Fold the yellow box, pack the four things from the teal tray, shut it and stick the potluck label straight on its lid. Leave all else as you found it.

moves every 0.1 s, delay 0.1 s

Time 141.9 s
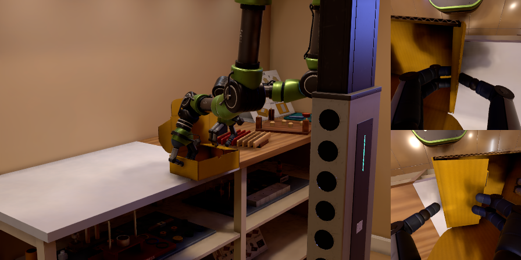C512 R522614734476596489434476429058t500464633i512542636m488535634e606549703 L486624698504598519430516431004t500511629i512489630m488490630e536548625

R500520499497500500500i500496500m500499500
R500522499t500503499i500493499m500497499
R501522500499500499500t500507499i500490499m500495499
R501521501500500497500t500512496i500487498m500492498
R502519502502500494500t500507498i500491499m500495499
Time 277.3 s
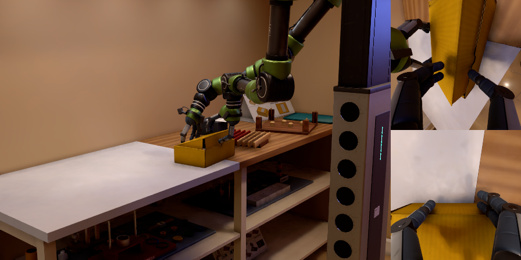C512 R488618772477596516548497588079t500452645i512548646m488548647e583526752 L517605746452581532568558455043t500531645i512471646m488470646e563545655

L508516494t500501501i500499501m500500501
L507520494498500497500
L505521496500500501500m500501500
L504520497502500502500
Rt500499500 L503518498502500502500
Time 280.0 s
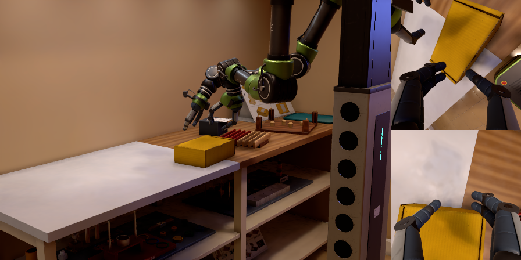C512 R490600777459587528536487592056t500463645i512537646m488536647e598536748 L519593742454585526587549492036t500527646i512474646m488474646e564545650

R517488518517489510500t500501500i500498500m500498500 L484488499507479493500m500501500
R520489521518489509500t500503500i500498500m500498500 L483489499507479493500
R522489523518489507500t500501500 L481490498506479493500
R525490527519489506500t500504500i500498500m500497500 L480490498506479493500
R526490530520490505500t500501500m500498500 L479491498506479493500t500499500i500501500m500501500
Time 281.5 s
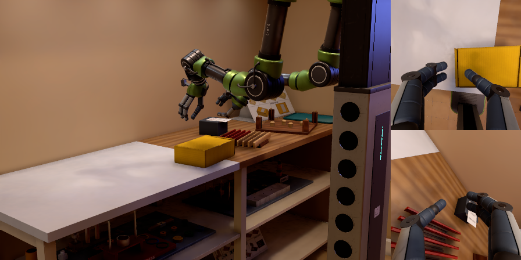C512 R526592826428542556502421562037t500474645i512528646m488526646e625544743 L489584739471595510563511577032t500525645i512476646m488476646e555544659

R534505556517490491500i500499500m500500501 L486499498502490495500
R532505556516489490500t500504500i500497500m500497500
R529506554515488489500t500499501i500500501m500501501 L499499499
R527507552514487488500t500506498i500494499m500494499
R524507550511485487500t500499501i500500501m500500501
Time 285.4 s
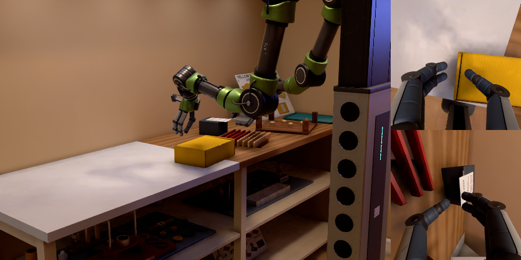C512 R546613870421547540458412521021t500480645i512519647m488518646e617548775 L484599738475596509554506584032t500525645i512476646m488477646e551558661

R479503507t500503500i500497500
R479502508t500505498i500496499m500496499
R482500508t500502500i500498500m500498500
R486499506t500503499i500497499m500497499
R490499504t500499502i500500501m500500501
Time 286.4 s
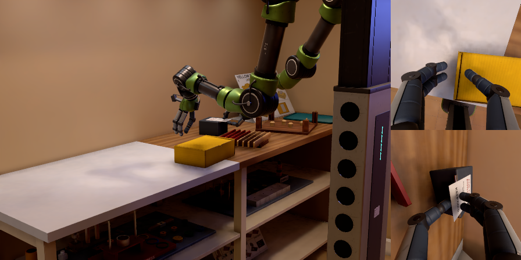C512 R535615875422547541458412522014t500484645i512515647m488515646e609540784 L484599738475596509554506584032t500525645i512476646m488477646e551558661

Rt500504500
Rt500505500i500494500m500495500
Rt500505500i500495500m500496500
Rt500505500i500495500m500496500
R500499499t500505500i500499500m500495500
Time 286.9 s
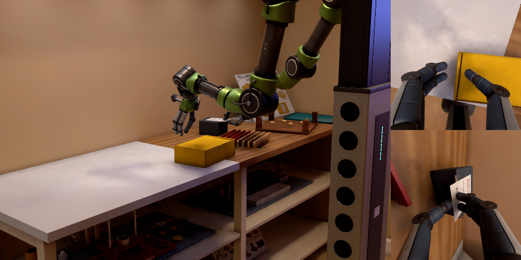C512 R535615875422547541458412522002t500490645i512508647m488510647e609540784 L484599738475596509554506584032t500525645i512476646m488477646e551558661

Rt500499500m500495500
Rt500510495i500490496m500493497
Rt500520488i500482491m500486492
Rt500529481i500477487m500480488
Rt500527483
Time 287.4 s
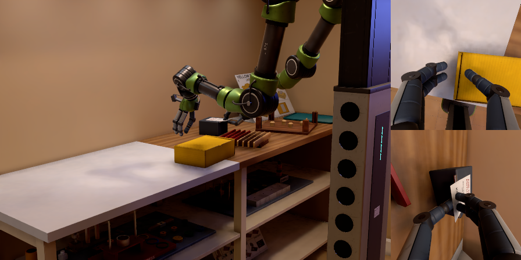C512 R535614875421547541459411521000t500493645i512507647m488507646e609540784 L484599738475596509554506584032t500525645i512476646m488477646e551558661

Rt500525484
R503499497499500499500
R504495497t500524485i500478488
R507488495
R511480493
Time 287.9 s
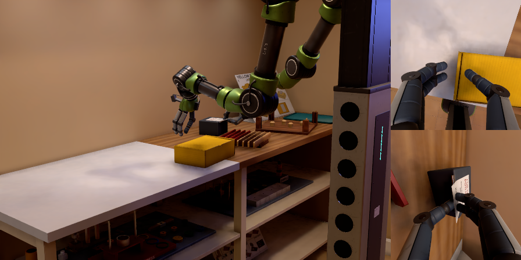C512 R535613875422547541459412522000t500494644i512506646m488506645e609540784 L484599739475596509554506584032t500525645i512476646m488477646e551558661

R516473490
R517467490
R518465489
R519463488
R517464481t500522487i500477488m500480489
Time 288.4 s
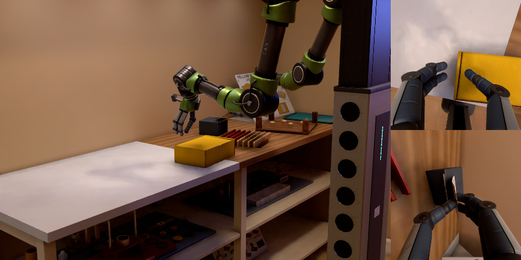C512 R542601871422548541458412522000t500495643i512506646m488506645e615547776 L484599738475596509554506584032t500525645i512476646m488477646e551558661

R511467469
R502474455500501501500
R492483443501502501500
R485490437501503501500
R481494435500503500500
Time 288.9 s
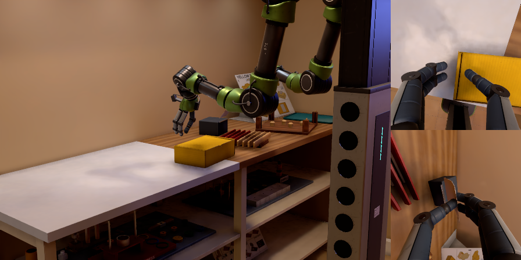C512 R544590856423547542458412523000t500495643i512506646m488506645e621554762 L484599738475596509554506584032t500525645i512476646m488477646e551558661

R480495435
R480496436500502500500
R481496435500502501500
R481495435500502501500
R481495435500502501500
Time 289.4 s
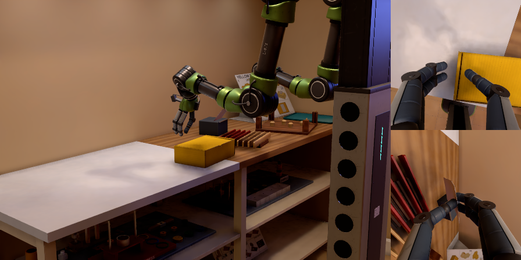C512 R536589828425547545459412524000t500495643i512506646m488506645e626559744 L484599738475596509554506584032t500525645i512476646m488477646e551558661

R481495435500502500500
R481496436500502500500t500521488i500477487
R481496437500502500500
R482497440500502501500
R483499444
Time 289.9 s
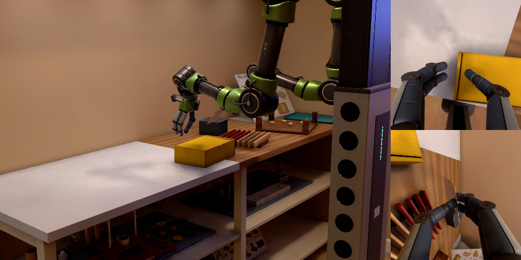C512 R528587801427548548460412526000t500495643i512506646m488506645e633560735 L484599738475596509554506584032t500525645i512476646m488477646e551558661

R483500450
R484502454
R484503457
R484504458
R484504459i500477486m500479488
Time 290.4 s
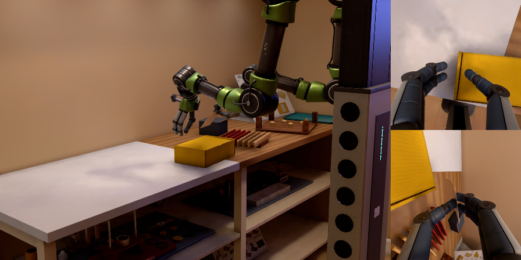C512 R520588781427547549461412526000t500495643i512506646m488506645e636560733 L484599738475596509554506584032t500525645i512476646m488477646e551558661

R484503458
R484503458
R484503458
R486503462
R488503468
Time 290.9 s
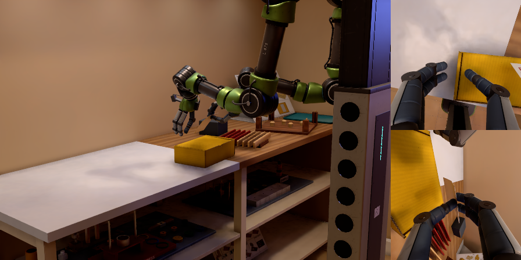C512 R513589763427547549461412526000t500495643i512506646m488506645e633560733 L484599738475596509554506584032t500525645i512476646m488477646e551558661

R492502477
hold
R499500495t500520489
hold
hold
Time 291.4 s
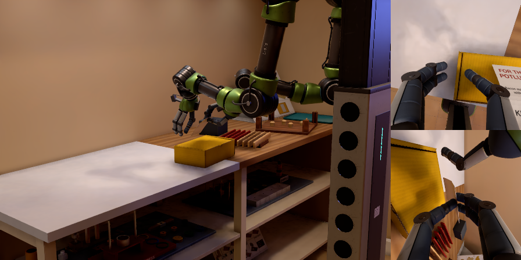C512 R510590756427547549461412526000t500495643i512506646m488506645e630560733 L484599738475596509554506584032t500525645i512476646m488477646e551558661

hold
hold
hold
R502499500
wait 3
R499504501
R498510502
R497516502
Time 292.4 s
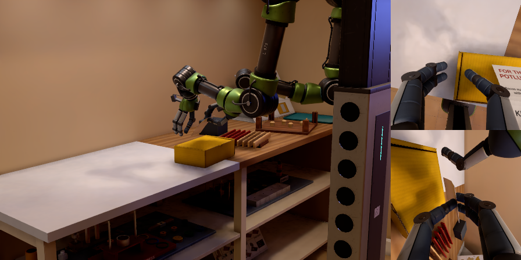C512 R511590756426547549461412526000t500495643i512505646m488506645e630560733 L484599738475596509554506584032t500525645i512476646m488477646e551558661

R498520501
R503521499
R507520496t500520490i500476486m500478487 L502499501
R510518494 L505501508
R511517493 L510503518
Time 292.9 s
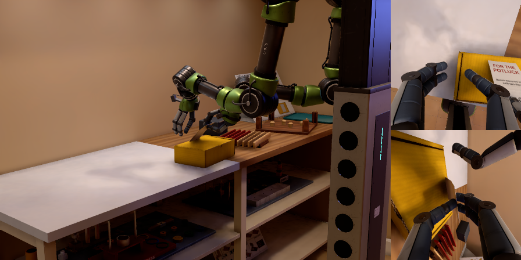C512 R510598756426547549461412526000t500495643i512505646m488506645e631560733 L484599738475596509554506584032t500525645i512476646m488477646e551558661

R511517493 L516506530
R510518494 L520508540
R508515495 L524510545
R506512496 L524511546
R504507497 L522512542
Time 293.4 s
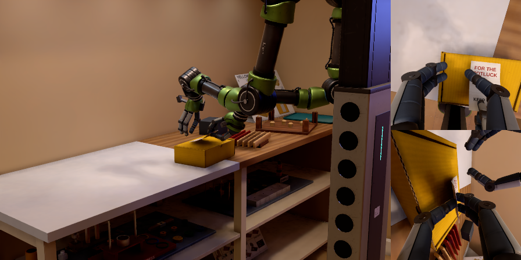C512 R514606754427547549461412526000t500495644i512505646m488506645e635560733 L490602751475597509554506584032t500525645i512476646m488477646e550557666

L519514536
L514517524
L508519512
L503518503
R501499499 L501514500
